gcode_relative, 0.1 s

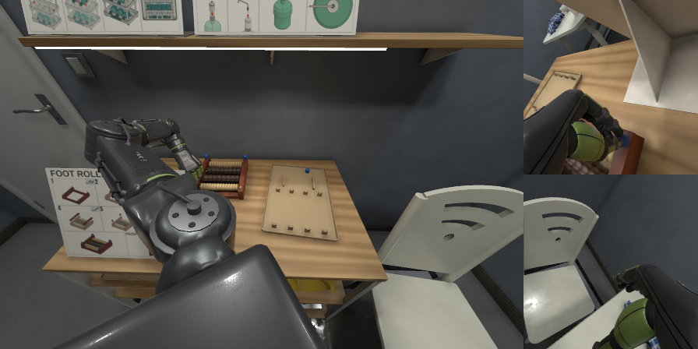R 453 -188 382, 0 0 -100, 100 0 0, 96, tips 15 -12 123, 21 106 124, 4 106 125, -13 107 122, -28 104 102. L 45 667 91, 1 0 -100, -28 96 0, 0, tips 15 -40 125, 24 -51 125, 6 -50 125, -10 -40 66, -22 -39 60. Base. Head 62 42. Camera 59 75 601, 35 65 -67, 88 -47 0

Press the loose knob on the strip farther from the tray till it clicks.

T2 G91 G1 X0.3 Y-0.6 Z-3.2
T2 M100 (thumb) 1.0 -9.6 -4.4
T2 M100 (index) -1.0 4.8 -2.4
T2 M100 (middle) -0.5 4.2 -2.5
T2 M100 (ring) 0.0 0.0 -1.5
T2 M100 (little) 0.4 0.0 -1.0
